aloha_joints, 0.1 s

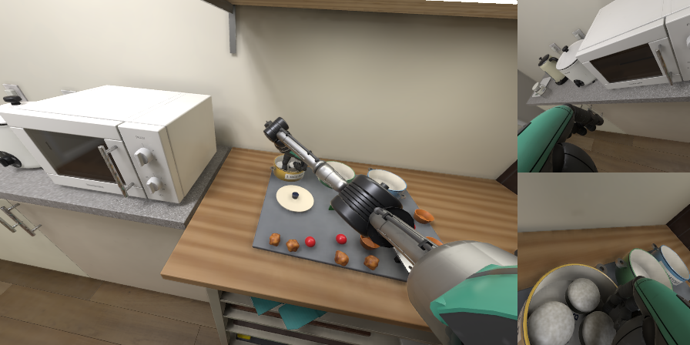R joints 71 26 -42 50 12 -104 95, 642 -400 38, 0 -1 -100, -4 -100 1, 37, tips 15 11 125, 15 82 126, 6 44 74, -10 40 66, -22 40 58. L joints 100 84 -53 124 84 -97 46, 418 331 313, 0 0 -100, -98 -17 0, 96, tips 15 12 123, 21 -106 124, 4 -106 125, -13 -107 122, -28 -104 102. Torso joints 224. Base. Camera 151 -34 459, 74 -32 -59, -36 -93 5
[1.742, 1.471, -0.920, 2.169, 1.460, -1.700, 0.808, 1.00, 0.015, 0.012, 0.123, 0.021, -0.106, 0.124, 0.004, -0.106, 0.125, -0.013, -0.107, 0.122, -0.028, -0.104, 0.102, 1.245, 0.458, -0.741, 0.880, 0.201, -1.813, 1.666, 0.38, 0.015, 0.011, 0.125, 0.015, 0.082, 0.126, 0.006, 0.044, 0.074, -0.010, 0.040, 0.066, -0.022, 0.040, 0.058, 0.224, 0.000, 0.000, 0.000]

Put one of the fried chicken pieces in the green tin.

[1.742, 1.471, -0.920, 2.169, 1.460, -1.700, 0.807, 1.00, 0.015, 0.012, 0.123, 0.021, -0.106, 0.124, 0.004, -0.106, 0.125, -0.013, -0.107, 0.122, -0.028, -0.104, 0.102, 1.252, 0.460, -0.739, 0.885, 0.201, -1.822, 1.661, 0.37, 0.015, 0.012, 0.125, 0.015, 0.081, 0.126, 0.006, 0.044, 0.074, -0.010, 0.040, 0.066, -0.021, 0.040, 0.059, 0.224, 0.000, 0.000, 0.000]
